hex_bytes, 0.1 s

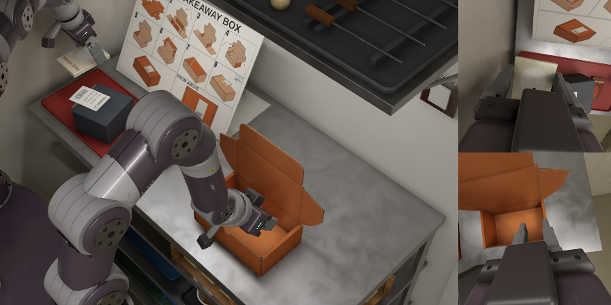R 67 1151 834, 44 79 43, 70 -1 -71, 33. L -373 1180 1405, 20 96 20, 68 1 -74, 84. Base. Camera 1311, 0 75 66, 100 0 0

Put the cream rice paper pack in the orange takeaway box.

800800800800800800A6B7DC8FA7C2800800800229800800800
